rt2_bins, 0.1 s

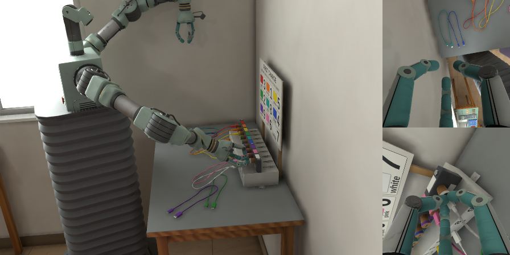R 598 -443 111, 82 -29 -49, -47 16 -87, 2, tips 0 -3 140, 10 5 143, -12 4 143. L 599 176 528, 0 0 -100, 0 -100 0, 30, tips 0 23 147, 20 -11 147, -20 -11 147. Camera -118 -1737 902, 32 86 -39, 93 -37 -7

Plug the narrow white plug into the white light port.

0 128 128 128 127 127 128 249 128 128 128 128 128 128 128 128 128 128 128 128 128 128 128 200 128 128 128 128 128 128 128 128 128
